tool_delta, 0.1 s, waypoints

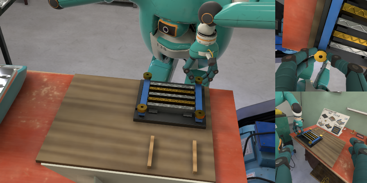R -127 408 1120, 42 32 -85, -83 -23 -50, 126, tips 0 -75 146, 12 74 147, -12 74 147. L 225 659 887, 1 100 1, -99 1 -11, 20, tips 0 20 145, 12 -16 146, -12 -19 146. Base. Camera 725, 2 63 78, 100 -3 0

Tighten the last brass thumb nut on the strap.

R500500500 L497500500500500585486t500491497i500505498m500507498 B501500500
